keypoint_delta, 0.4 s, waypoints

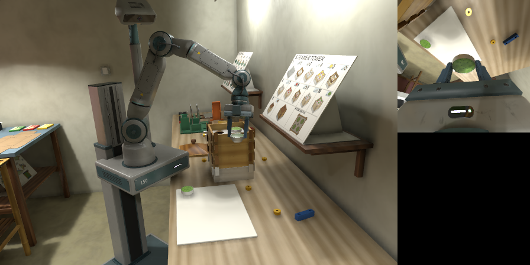R 135 343 1056, -12 94 -32, 93 0 -37, 54. Base. Camera 615, -2 29 96, 100 6 0

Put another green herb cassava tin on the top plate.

R512471586502501513474501500 B500500500
